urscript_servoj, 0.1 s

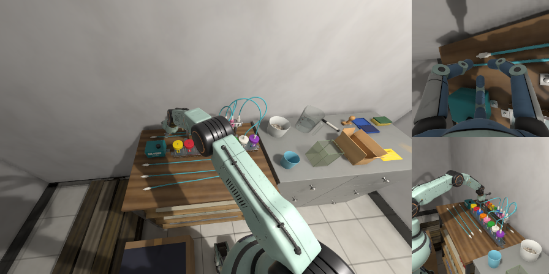R joints -25 67 51 14 26 147, 701 384 864, 41 36 -84, -57 -61 -54, 32, tips 0 -24 147, 21 12 147, -21 12 146. Torso joints 304. Base. Head -6 50. Camera 47 202 1552, 64 -7 -77, -11 -99 0
servoj([-0.4448, 1.1692, 0.8818, 0.2506, 0.4536, 2.5728])
rq_move(197)
set_thumb([0.000, -0.024, 0.147])
set_index([0.021, 0.012, 0.147])
set_middle([-0.021, 0.012, 0.146])
set_torso([0.304])
set_base([0.000, 0.000, 0.0000])
set_head([-0.1052, 0.8719])

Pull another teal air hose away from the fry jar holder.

servoj([-0.4463, 1.2099, 0.8381, 0.2464, 0.4564, 2.5776])
set_middle([-0.021, 0.013, 0.147])
